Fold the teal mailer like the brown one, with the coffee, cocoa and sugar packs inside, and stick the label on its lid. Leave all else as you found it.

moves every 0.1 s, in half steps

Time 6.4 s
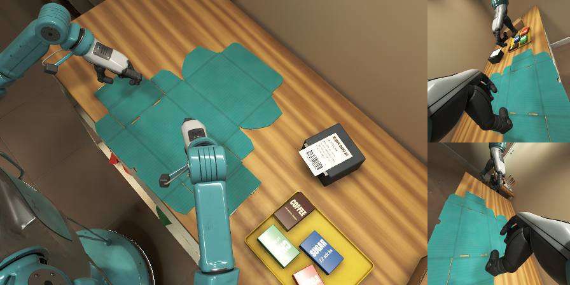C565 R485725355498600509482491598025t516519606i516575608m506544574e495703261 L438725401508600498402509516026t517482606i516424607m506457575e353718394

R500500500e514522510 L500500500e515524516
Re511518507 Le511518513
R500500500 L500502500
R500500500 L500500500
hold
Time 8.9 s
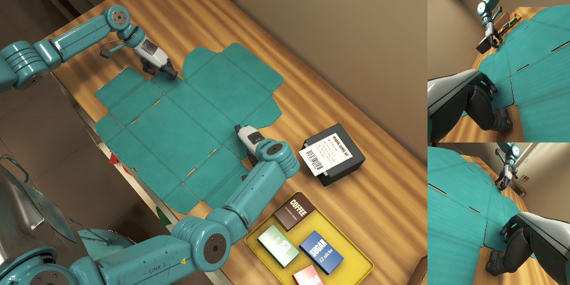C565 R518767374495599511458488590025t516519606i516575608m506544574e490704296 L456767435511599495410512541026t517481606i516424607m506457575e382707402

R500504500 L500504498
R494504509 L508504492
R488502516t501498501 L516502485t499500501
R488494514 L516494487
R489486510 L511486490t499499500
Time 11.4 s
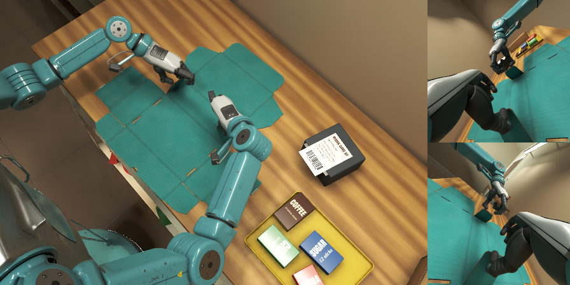C565 R498747390487594532464465586026t516518607i516575608m506544574e487712290 L472747415533594488413535535027t516482607i516424607m506457575e378718394

R464446470474500489500 L470446462510500527500
R451448465477504492500 L467448449507496522500
R463468474484504496500 L477468461504496516500
R486488490 L491490485500498506500
L500500500
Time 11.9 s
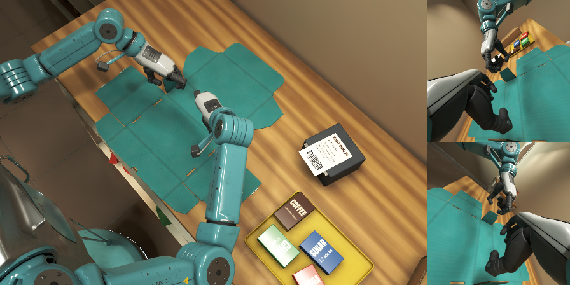C565 R491738384493598519464480591026t516518607i516575608m506544574e492709285 L467739407519598493408520534026t516482607i516424607m506457575e373717398

hold
hold
hold
Rt501498504i500503506m500500504
Rt503491512i500513514m499505522
Rt502480517i502523516m498528544
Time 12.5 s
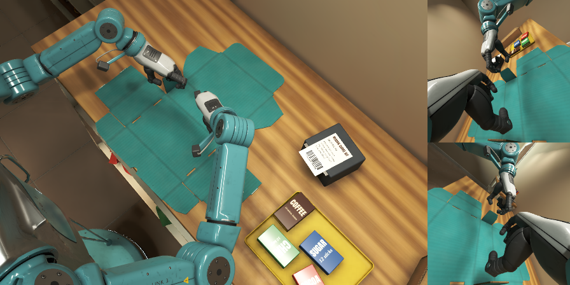C565 R491738384492598519464479591031t517516612i516581615m506543582e492709285 L467738408519598493408521534026t516482607i516424607m506457575e373717398

Rt497475512i504525509m498551544
Rt498480504i505515502m499551526
Rt498489499m500532508
Rt500495499i502501500m500518500
hold
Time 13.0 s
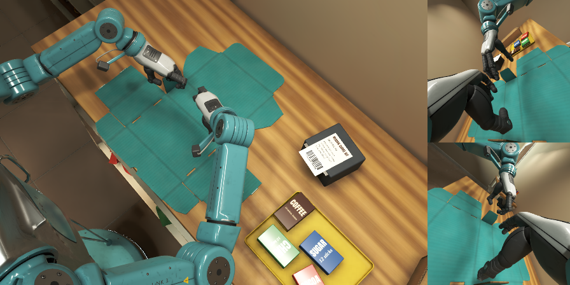C565 R491738384492598519464479591095t516489623i521606624m504601626e492709285 L467738407519598493408521534026t516482607i516424607m506457575e373717398

hold
hold
R493508502499496498500t500501501i500498501m500498500 L488530472499486498500t500502500i500498500
R486514505495492497500t500507501i500493501m500493500 L477558443499472496500t499506504i499494505
R484516506493490496500t500511501i500489501m500488500 L463564425499466496500
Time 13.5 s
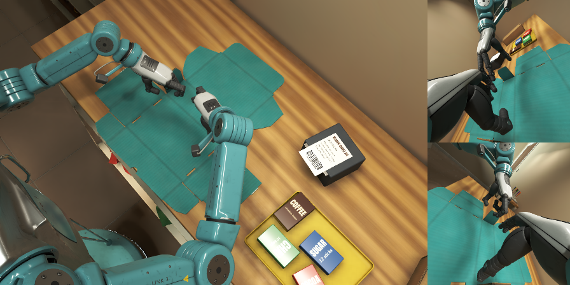C565 R489740384493598517461481590095t516489623i521603625m504603625e492709287 L464744402521598494406522525030t516484608i516422609m506457575e367724393

R486514507493490496500t500513501i500487500m500488500 L458550420500466498500
R486516507493490496500t500511501i500496500m500495500 L451542416500466502500
R484516506495490497500i500495500m500495500 L445534414500468502500e439546406
R484516506495490497500 L441530413499468504500
R486516505493490496500t499498498i499500500m500499500 L443530414501468504500e441526405
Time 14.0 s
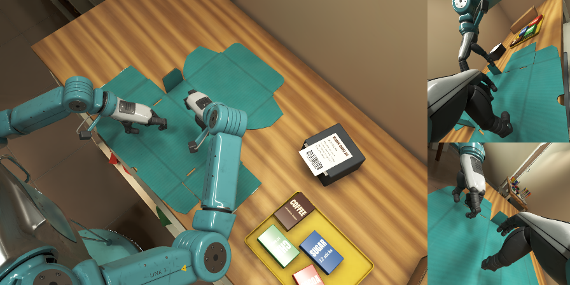C565 R486744386495599511453488587070t516505625i521590625m504591625e490708292 L451755380522598500403522495035t515488611i515418612m506457575e350737370

R488518507493490496500t500501500i500494500m500496500 L443532416501466504500e440514417
R490520508495492497500t500499499i500499500m500499500 L448530421501470504500e442504434
R492522508495494497500t500504500i500498500m500498500 L467516451499480504500e466500465
R494524507t500514500i500493500m500496500 L488506483
R496526507497496497500t499500500i500502500m500501500
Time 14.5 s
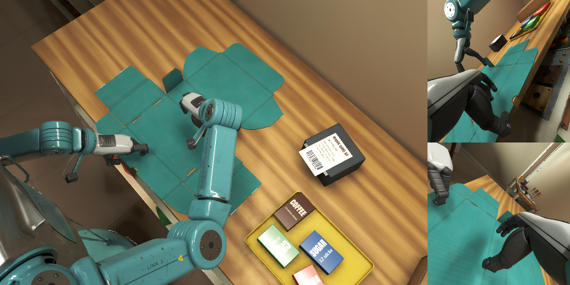C565 R483750387497600505447494584063t515508625i521586626m504588625e488707297 L440761365519598505405519474035t515488611i515418612m506457575e339738356

R496524507495496497500i500503500
R496522507495496497500
R494524509497496497500
R496526507497496497500
R497528505t501499500
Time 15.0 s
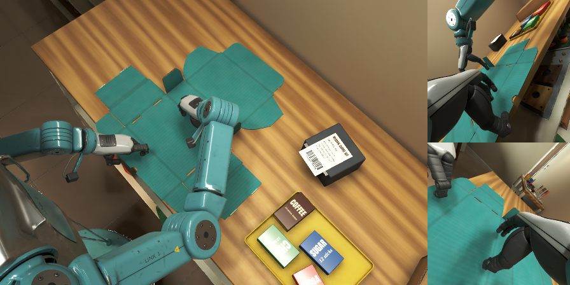C565 R482756389499600501443499582068t514505625i521589626m504589625e485707301 L440761365518598505405519474035t515488611i515418612m506457575e339738356

R497534503498498500500
R500540500
R500542500
R500540500
R501538496t499502500
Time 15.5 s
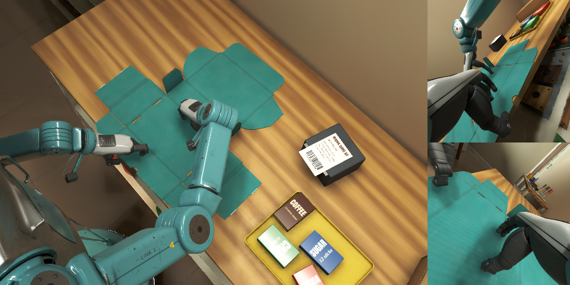C565 R481763391500600501442499582071t516501624i521588626m504587625e482708304 L440760365518598505405519474035t515488611i515418612m506457575e339738356

L501502502500500500500
Rt499505500i500502500m500503501
Rm500504501
R502538492t498506501i500503500
Rt498507501m499504501
Rm499505501 L505502505
Rt497508500 L507502506
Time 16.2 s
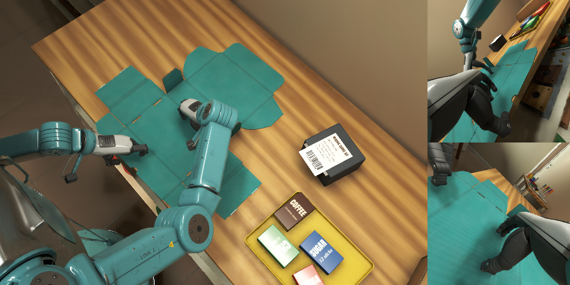C565 R481763391500600501442499582071t516501624i521588625m504588625e482708304 L440761365518598505405519474035t515488611i515418612m506457575e339738356

Ri500503500
Rt497509501m499506502
Rt497509501i499503500
R501538494
Rt497510501 L503506503
Rm499506502 L503516505
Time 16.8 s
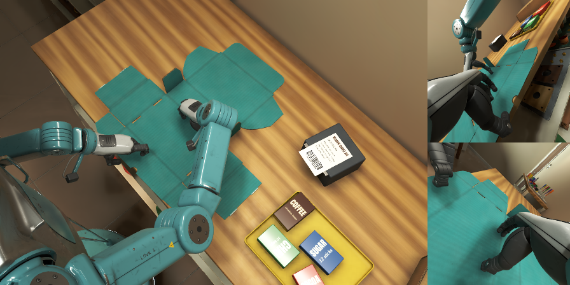C565 R481763390500600501443499582072t516502624i520591625m504588625e482708304 L440761365519598505405519474035t515488611i515418612m506457575e339738356

Rt496511500m499507501 L503526505
Rt498506500i501499500m500502501 L503528505
Rt499509500i501495500m500499500 L506524508
Rt499514500i500491500m500497500 L511512513
Rt499514501 L515504516
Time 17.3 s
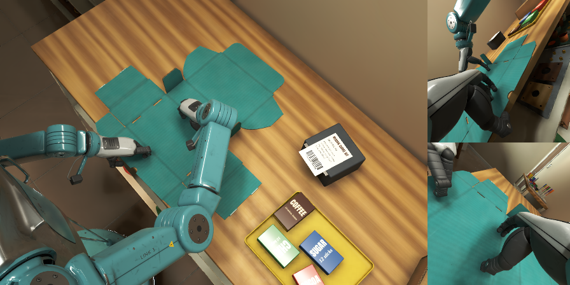C565 R481763391500600501443499582072t516501624i521590625m505587624e482708304 L441766366518598505405519474035t515488611i515418612m506457575e338738357

Rt499512501i500494501m500499501 L515500514
Rt499510501i500496501m500500501 L513500514
Rt499508501m500501501 Lt498498500
Ri500497500
Rt499510500i500496500 Lt496495499
Rt499512500i500495500m500500501 L508502508t495495499
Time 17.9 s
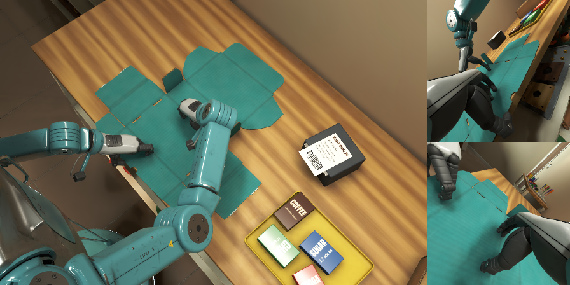C565 R481763391500600501443499582072t516500624i521590625m505587625e482708304 L442766367518598505405519474038t518490612i515418612m506457575e340739358

L508498508501500494500t495494499
Rt499510501i500496501 L504492507506500483500t494494498
Rt499508501m500501501 L502488507509500473500
Rt499507501i500498501 L500486506508502469500t494493498
Rt499506501i501498500 L500484506508502469500t495494498
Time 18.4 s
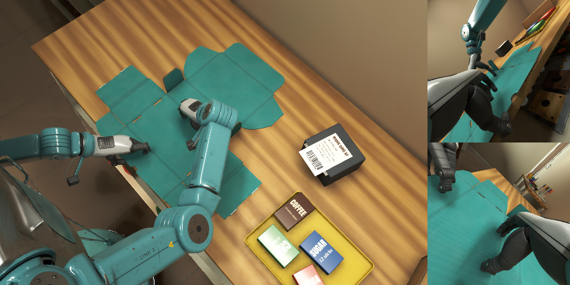C565 R481763391500600501443499582072t516501624i520589626m504587625e482708304 L442764367533594508409534475036t516489611i515418612m506457575e333737355

Rt499508501i501497500 L500484508510500469500t495494498
Rt499510500i501496500 L504480509507500479500
L513470514500498498500
L523462522497492512500
Rt499508500 L532454531497484514500
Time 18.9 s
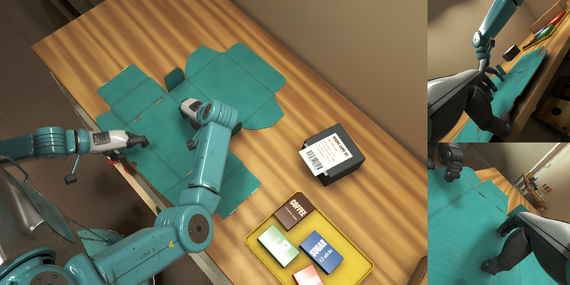C565 R482763391500600502443499582071t516502624i520589625m504588625e482708304 L443757369540591512413542472036t515489611i515418612m506457575e331737353

Rt499507500i501497500 L536452538498478510500e571514512
Rt500506500i501498500 L540456547499472504500t496493498e569508530
Rt500505501m500501500 L544470556502468499500e562504534
Rt500504501 L545484559506468493500t497494499e552500530
Ri500499501 L543498558507468489500e543498527
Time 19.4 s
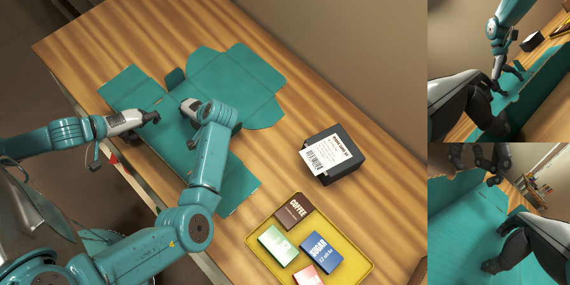C565 R482763391500600501443499582071t516502624i521589625m504587624e482708304 L453748381535591523423542451032t513485609i515418612m506457575e347739358

L542508556509466488500t499498501e539498524
Ri501500500 L538522553511466488500t500498501e538496520
Ri501500500 L534536548511466488500t501499502e535496517
Rt500507500i501498500 L521522530506478491500t501500502e523492531
Rt500506500i501499500 L501484502498506500500t501501502e499490547
